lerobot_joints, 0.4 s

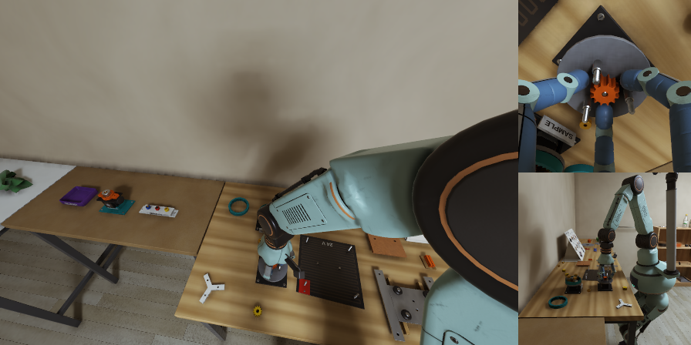R joints -28 11 130 -9 31 -62, 295 167 68, 0 0 -100, -13 99 0, 33, tips 0 -25 146, 21 13 146, -22 12 147. Torso joints 215. Base. Camera 59 210 669, 74 0 -68, 0 -100 0
{"j1.pos": -27.8, "j2.pos": 10.9, "j3.pos": 129.6, "j4.pos": -9.1, "j5.pos": 31.0, "j6.pos": -62.0, "grip.pos": 24, "thumb_x.pos": 0.0, "thumb_y.pos": -24.6, "thumb_z.pos": 146.3, "index_x.pos": 21.1, "index_y.pos": 12.7, "index_z.pos": 146.3, "middle_x.pos": -21.9, "middle_y.pos": 12.0, "middle_z.pos": 146.9, "t1.pos": 214.8, "forward.pos": 0.0, "left.pos": 0.0, "turn_left.pos": 0.0}

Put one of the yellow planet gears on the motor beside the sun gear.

{"j1.pos": -28.0, "j2.pos": 8.5, "j3.pos": 129.0, "j4.pos": -8.5, "j5.pos": 33.9, "j6.pos": -62.5, "grip.pos": 23, "thumb_x.pos": 0.0, "thumb_y.pos": -24.1, "thumb_z.pos": 146.3, "index_x.pos": 20.5, "index_y.pos": 12.1, "index_z.pos": 146.1, "middle_x.pos": -22.3, "middle_y.pos": 12.3, "middle_z.pos": 146.9, "t1.pos": 214.8, "forward.pos": 0.0, "left.pos": 0.0, "turn_left.pos": 0.0}
